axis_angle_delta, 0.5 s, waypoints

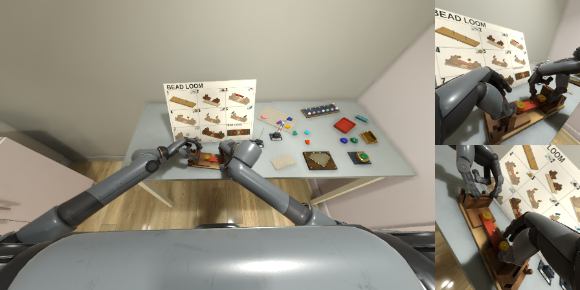R 442 -51 57, 1 -1 -100, 92 38 1, 32, tips 17 23 124, 26 71 125, 6 71 125, -13 40 66. L 458 82 81, -6 -75 -66, -94 26 -21, 27, tips 20 -28 123, 26 -71 124, 6 -72 122, -13 -41 66. Base. Camera 116 -4 650, 55 -1 -83, -2 -100 0

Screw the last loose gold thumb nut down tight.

right position: 0.3 0.2 -0.7; rotation: 0.03 0.92 -0.40 0.4; gripper: 3.1; thumb: 0.0 0.1 -0.1; index: 0.0 0.0 0.0; middle: 0.0 0.0 0.0; ring: 0.0 0.0 0.0
left position: -0.3 0.4 -2.0; rotation: 0.43 0.90 -0.06 2.9; gripper: 3.2; thumb: -0.4 0.5 0.1; index: 0.0 0.1 0.1; middle: 0.0 0.0 0.2; ring: 0.0 0.0 -0.1
base: 0.0 0.0 0.0
